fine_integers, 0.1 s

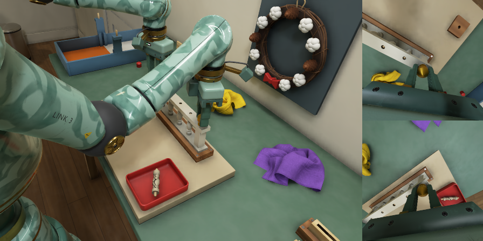R 484 -165 147, 0 0 -100, -55 -84 0, 25. L 536 89 141, 1 0 -100, -11 99 0, 25. Base. Camera 73 -492 561, 55 54 -63, 73 -68 5
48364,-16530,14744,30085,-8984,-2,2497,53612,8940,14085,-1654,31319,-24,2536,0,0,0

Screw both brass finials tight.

48412,-16529,14696,30077,-8971,-4,3498,53559,8974,14039,-1628,31341,-5,1453,-5,9,2
